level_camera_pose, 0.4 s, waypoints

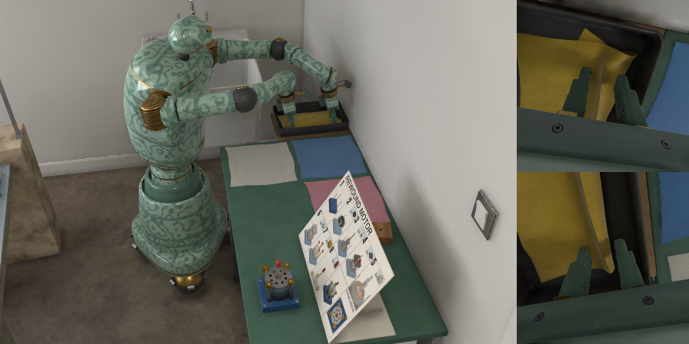R 106 1290 1901, 16 98 8, 13 6 -99, 28. L 282 1290 1931, 17 98 7, 12 5 -99, 28. Base. Camera 1335, -2 63 77, 100 2 0
R527823725516598508513506401028 L571823733517598507512505401028 B500500500

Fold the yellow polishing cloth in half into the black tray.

R527828725 L571827733
